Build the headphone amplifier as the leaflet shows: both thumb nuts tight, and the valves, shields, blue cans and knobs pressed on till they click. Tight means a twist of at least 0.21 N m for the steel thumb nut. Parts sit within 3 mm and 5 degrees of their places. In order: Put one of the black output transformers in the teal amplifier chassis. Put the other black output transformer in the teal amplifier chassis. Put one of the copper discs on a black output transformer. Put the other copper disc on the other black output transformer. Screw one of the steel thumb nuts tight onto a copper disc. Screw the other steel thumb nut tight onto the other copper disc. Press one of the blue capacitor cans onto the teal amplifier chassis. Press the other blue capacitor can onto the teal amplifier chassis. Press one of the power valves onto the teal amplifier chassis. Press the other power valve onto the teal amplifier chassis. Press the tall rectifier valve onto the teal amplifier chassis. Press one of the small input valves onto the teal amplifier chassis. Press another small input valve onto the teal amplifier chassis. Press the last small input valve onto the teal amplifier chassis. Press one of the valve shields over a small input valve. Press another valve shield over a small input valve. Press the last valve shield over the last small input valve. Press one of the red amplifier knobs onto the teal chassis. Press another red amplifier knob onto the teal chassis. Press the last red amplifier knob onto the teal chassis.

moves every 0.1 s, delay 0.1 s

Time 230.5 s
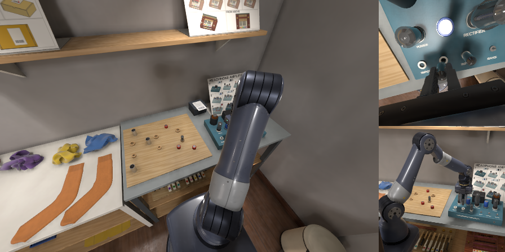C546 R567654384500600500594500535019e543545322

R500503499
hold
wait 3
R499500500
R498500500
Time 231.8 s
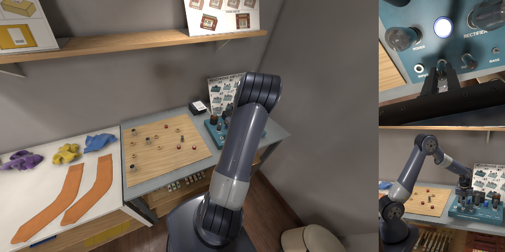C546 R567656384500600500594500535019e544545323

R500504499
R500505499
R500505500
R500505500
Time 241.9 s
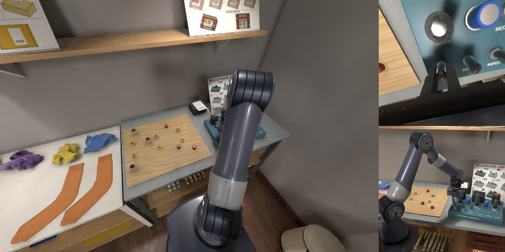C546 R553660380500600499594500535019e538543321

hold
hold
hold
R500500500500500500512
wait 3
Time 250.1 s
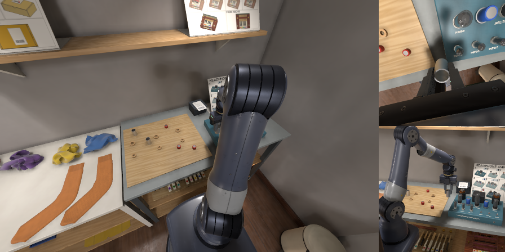C546 R547636377499600499593501537027e533535307

R550492518
R549497517
R548502517500501500500
R541512515
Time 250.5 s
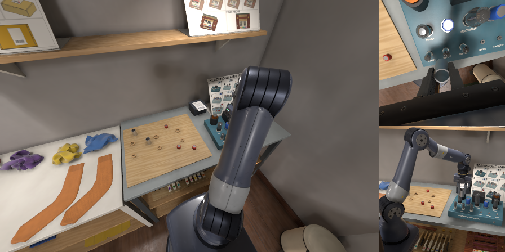C546 R569634385500600499593501536027e543540315

R532521511501501499500
R518523506
R506520502
R500511500
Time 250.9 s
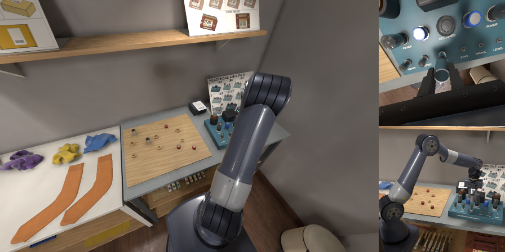C546 R580642389500600499594500535027e548545321

hold
hold
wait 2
R499500499
R498500499
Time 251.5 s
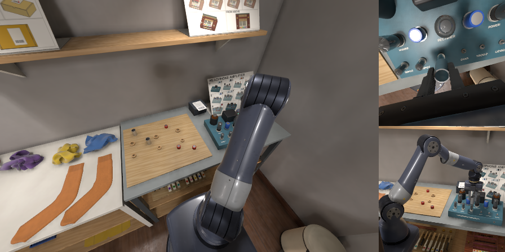C546 R581645389500600500594500535027e548546322

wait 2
R500499499
hold
R500500499
R500502499
R500505499
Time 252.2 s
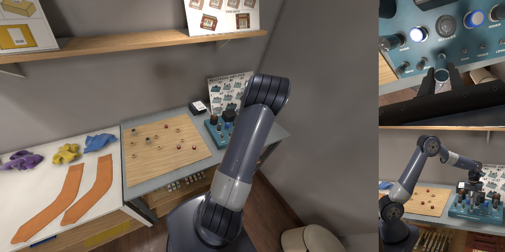C546 R580645389500600500594500535027e548546322

R500509499
R500512499
R500515499
R500516499
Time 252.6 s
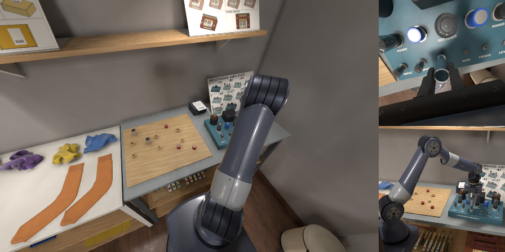C546 R580649389500600500594500535027e549548324

R500515500
R499513500
R499510499
R500507499
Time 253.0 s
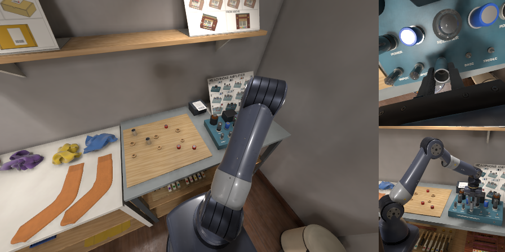C546 R580656389500600500594500535027e550550326

R500506499
R500504499
hold
hold
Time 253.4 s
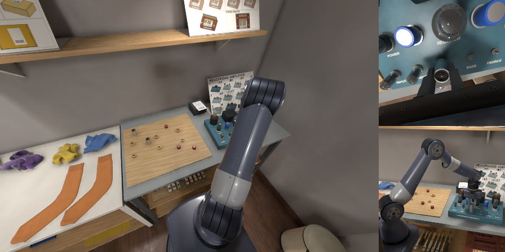C546 R580658388500600500594500535027e551550326

hold
R499502500
R499504500
R500505499
R500505499
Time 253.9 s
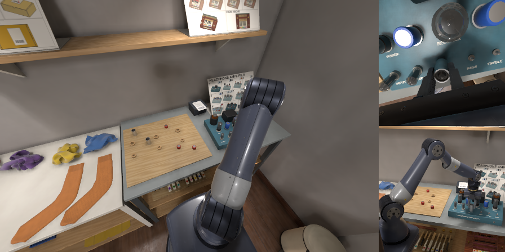C546 R580659389500600500594500535027e551551327

R500508499
R500510499
R500500500
hold
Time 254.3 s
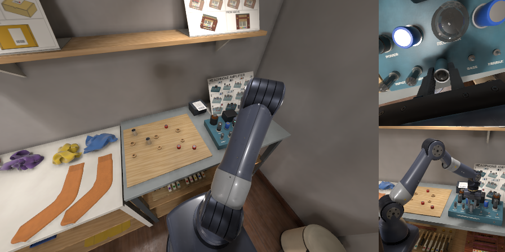C546 R580660389500600500594500535027e551551327

hold
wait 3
R500499500500500500512
R500499499
hold
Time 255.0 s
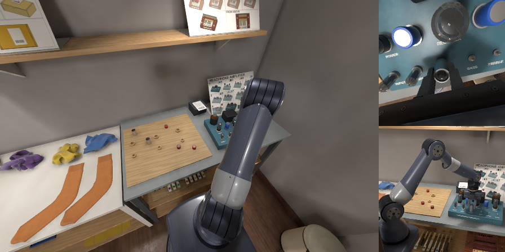C546 R580660389500600500594500535032e551551327

hold
hold
R500492499
R499481499
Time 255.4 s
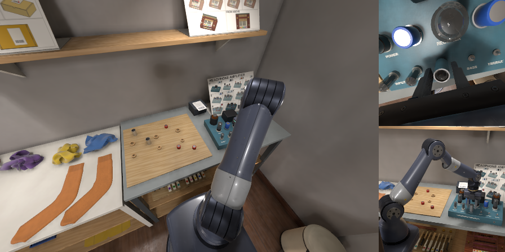C546 R580659388500600499594500535039e551550327

R495469499
R489461498500500500507
R475465496
R461476494500499500500
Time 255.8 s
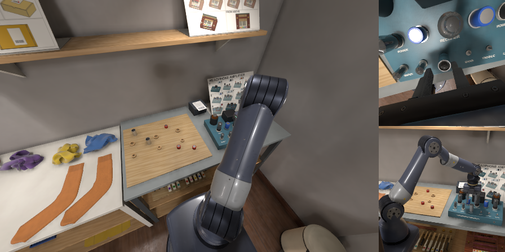C546 R578648388500600500594500535042e548546322

R452490494501499501500
R448499493501499501500
R447503494
R447504496
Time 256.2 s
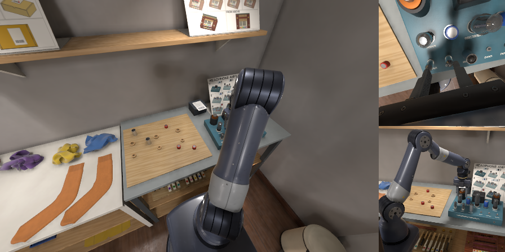C546 R556642386500600501593500536046e536539315

R447505497501499501500
R447505498
R447504499501499501500
R447505500
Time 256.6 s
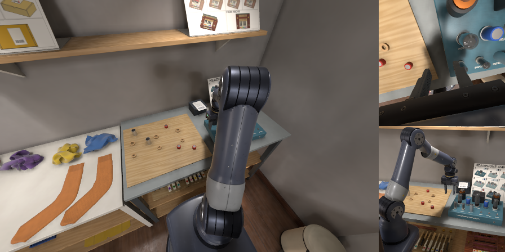C546 R533644385500600502593499537046e526538314

R448505501
R448505502501499501500
R448505503
R447504504501499501500
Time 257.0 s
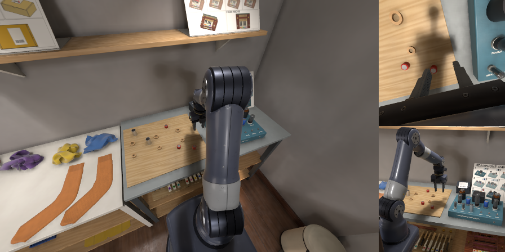C546 R510646386500600503593499538046e518539316

R447505504
R448505505501499501500
R448505506
R449504506501499502500
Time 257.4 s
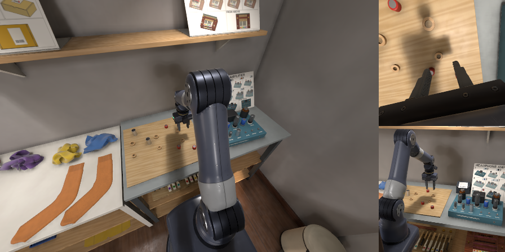C546 R486649388499600504592499539046e507543320

R449504506
R449504506
R449505507501499501500
R448505507
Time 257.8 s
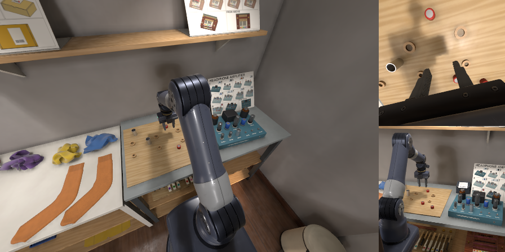C546 R464651391498600505592500540046e496550324

R449504507501499501500
R449504506
R449504506501499501500
R449505507
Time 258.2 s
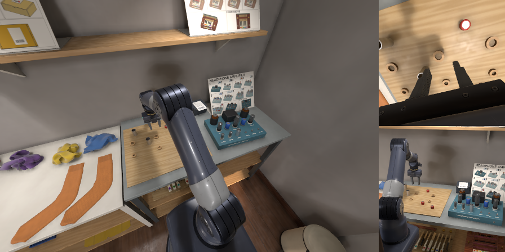C546 R441653394498600506591500541046e484560328

R450505507501499501500
R449504507501499501500
R450505506501499501500
R454506506501499501500
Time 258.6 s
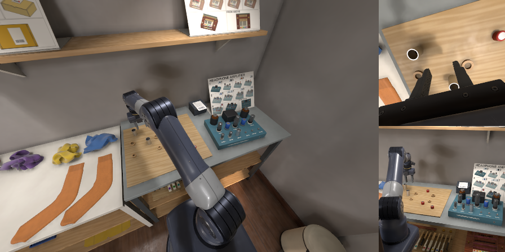C546 R421655397497600506591500542046e474572331

R467509505
R482512503
R493508501
hold
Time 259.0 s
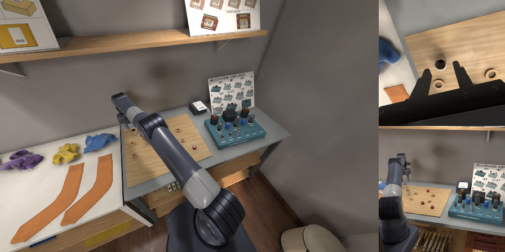C546 R405660400497600507590500543046e465592334

hold
hold
hold
hold
R503499500
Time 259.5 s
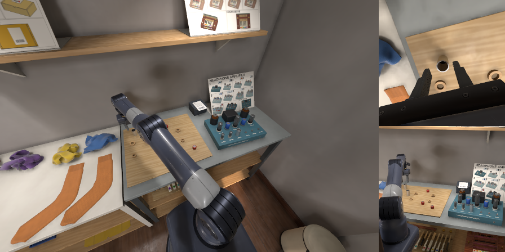C546 R405661400496600507590500543046e465592334

hold
hold
hold
R501504499
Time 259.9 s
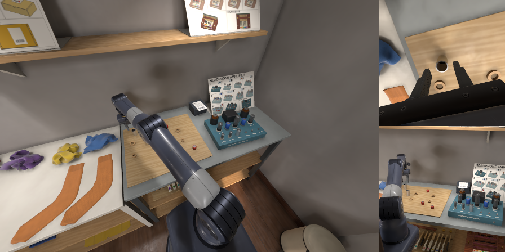C546 R406661400496600507590500543046e465592334

R501511499
R501516499
R501518499
R501516500
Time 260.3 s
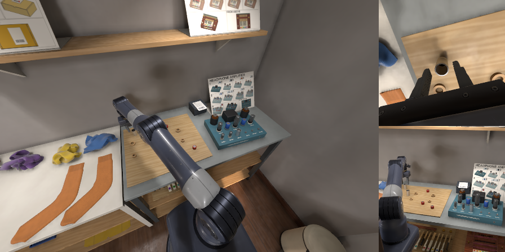C546 R405666400497600507590500543046e465593334

R501512500
R501506500
R501501499
hold
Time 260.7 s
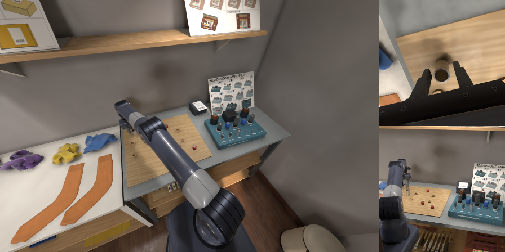C546 R405671400497600507590500543046e464596335

R501499499500500500470
hold
hold
hold
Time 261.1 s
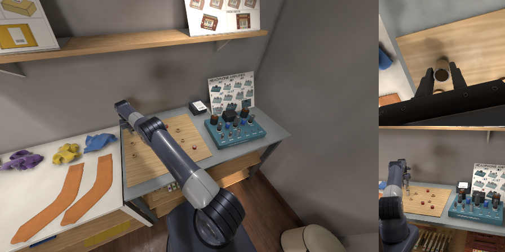C546 R405671400497600507590500543028e464596335

hold
hold
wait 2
R502488500
R506478499
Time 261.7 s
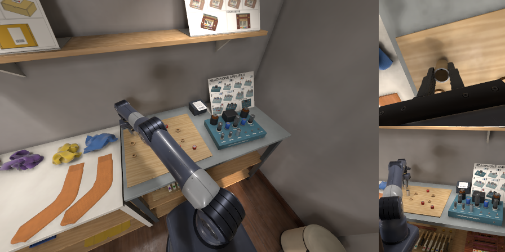C546 R405669400497600507590500543027e464595334

R521473498
R537475496
R548479495500501500500
R553486495
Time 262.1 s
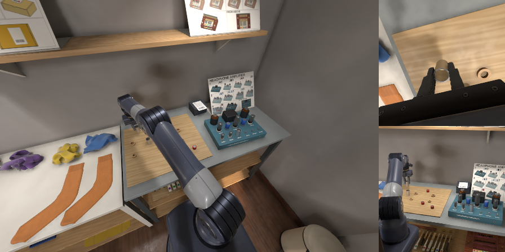C546 R416660399496600508590500543027e470581333

R555489495500501500500
R555490495
R555489494500501499500
R555490495
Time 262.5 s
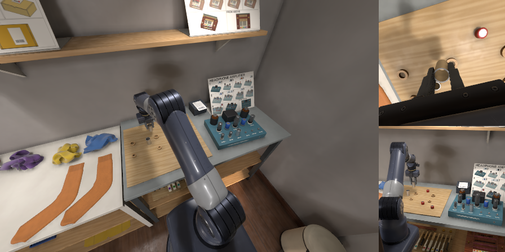C546 R442655396496600508591500541027e486559328

R555490495500501500500
R555490495
R555489494500501500500
R555489494
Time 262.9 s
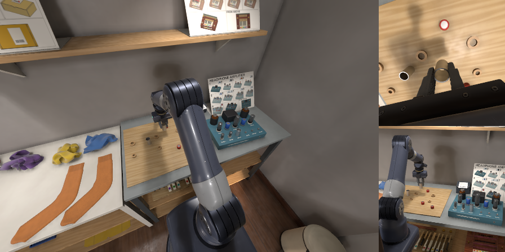C546 R466651394496600508592501540027e499548324

R555489494500501499500
R554490495
R555490495499501499500
R555490495
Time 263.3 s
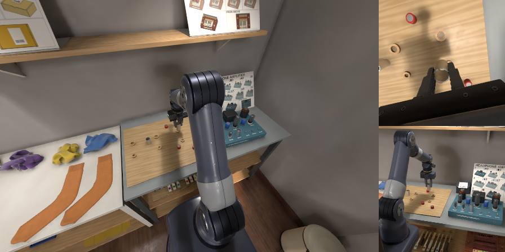C546 R490647392496600508592500539027e511542319

R554490495500501500500
R555490495
R555490494500501499500
R554490494500501499500
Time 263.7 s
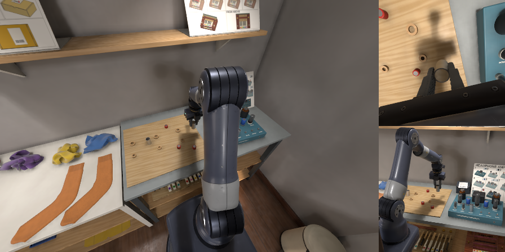C546 R513643390496600508593501538027e521538315

R554490495500501499500
R555490495500501499500
R554490495
R554490495500501500500
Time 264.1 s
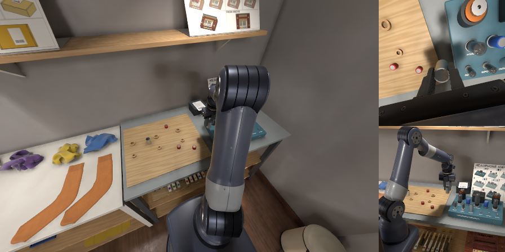C546 R534639388497600508593500537027e528536312

R554492495
R553496495500501499500
R549505495500501499500
R542513496
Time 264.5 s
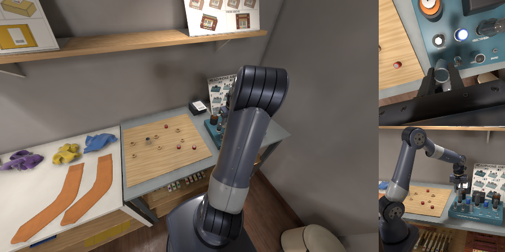C546 R560637385496600508593500536027e538537311

R526518497500501499500
R511519498
R502512499
hold
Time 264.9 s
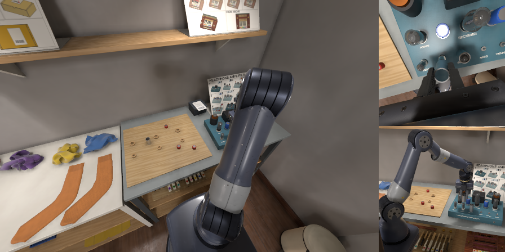C546 R567644385497600508594500535027e542540314

hold
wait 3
R499499500
R498500500
hold
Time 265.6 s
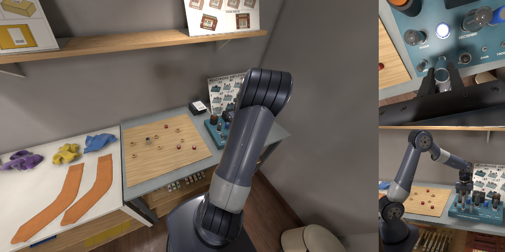C546 R567644385497600508594500535027e542540314

hold
hold
R500501499
R500504499
R501507499
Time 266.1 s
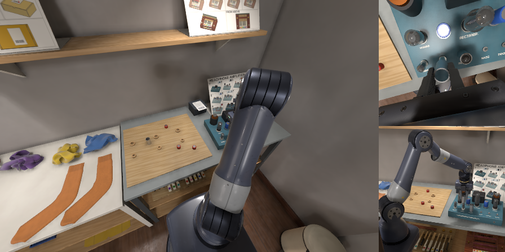C546 R567645385497600508594500535027e542540315

R500510499
R500514500
R500517500
R500516499
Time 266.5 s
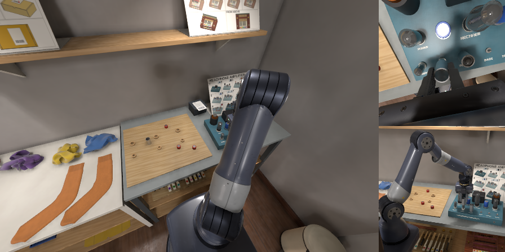C546 R567651385497600508594500535027e543542318

R500514499
R500511499
R500508500
R500506499
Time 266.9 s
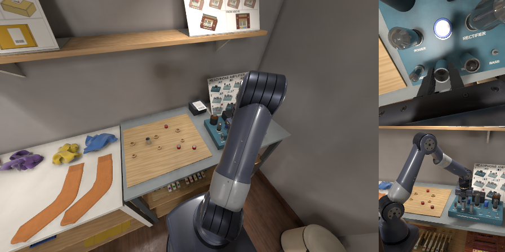C546 R567656385497600508594500535027e544543320

R500505499
R500503499
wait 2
R499502499
R499500499
R499500498
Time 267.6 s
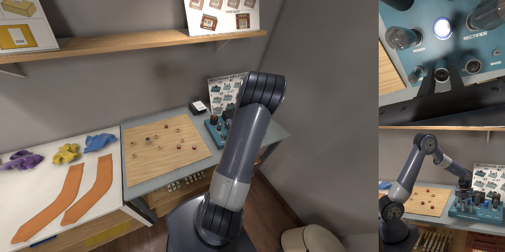C546 R567657385497600508594500535027e544544320

R499501498
R500501499
R500502500
hold
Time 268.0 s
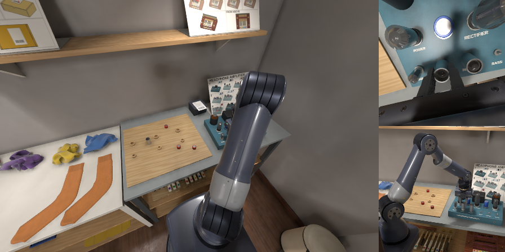C546 R566658384497600508594500535027e544544320

hold
hold
R500501499
R500503499
R500505499
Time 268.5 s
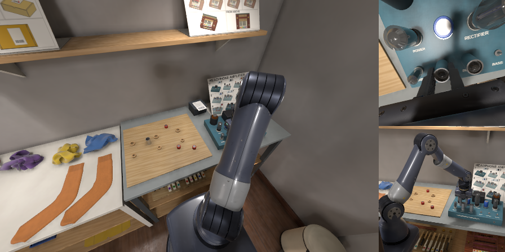C546 R566659385497600508594500535027e544544321

R500505500
R500507500
R500509500
R500500500
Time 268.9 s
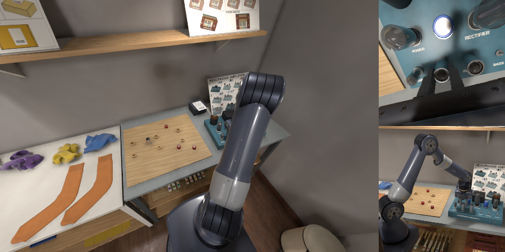C546 R567659385497600508594500535027e545545322

hold
hold
hold
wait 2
R500499500500500500512
